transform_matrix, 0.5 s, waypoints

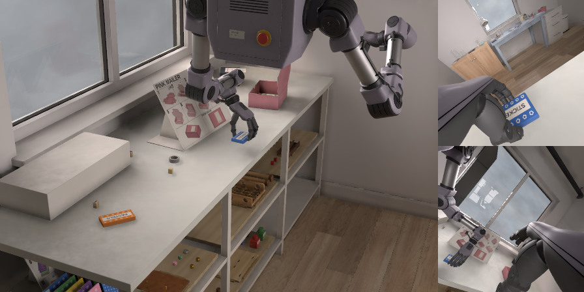R 479 -142 1217, 10 57 -82, 14 81 57, 96, tips 15 -12 123, 26 106 124, 5 107 126, -16 107 121, -40 102 103. L 384 247 843, -12 0 -99, -3 100 0, 52, tips 15 -17 125, 24 -83 125, 5 -84 125, -14 -85 122, -35 -79 109. Base. Camera -1630 -755 1793, 80 44 -41, 49 -87 1
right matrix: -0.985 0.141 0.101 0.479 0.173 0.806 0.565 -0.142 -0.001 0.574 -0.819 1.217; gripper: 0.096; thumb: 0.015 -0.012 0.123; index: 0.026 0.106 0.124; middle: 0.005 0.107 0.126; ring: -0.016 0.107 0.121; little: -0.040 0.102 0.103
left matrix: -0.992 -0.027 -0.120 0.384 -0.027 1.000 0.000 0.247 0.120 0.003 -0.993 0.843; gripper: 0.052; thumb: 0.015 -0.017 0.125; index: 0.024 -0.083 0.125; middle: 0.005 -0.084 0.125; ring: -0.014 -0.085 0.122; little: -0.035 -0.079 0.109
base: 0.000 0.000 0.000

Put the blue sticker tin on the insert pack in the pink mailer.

right matrix: -0.985 0.141 0.101 0.478 0.174 0.807 0.565 -0.141 -0.002 0.574 -0.819 1.216; index: 0.025 0.106 0.125; ring: -0.016 0.106 0.121; little: -0.040 0.102 0.104
left matrix: -0.930 -0.351 -0.112 0.389 -0.349 0.936 -0.041 0.265 0.119 0.001 -0.993 0.878; gripper: 0.037; thumb: 0.018 -0.049 0.115; index: 0.022 -0.063 0.122; middle: 0.005 -0.074 0.124; ring: -0.014 -0.079 0.122
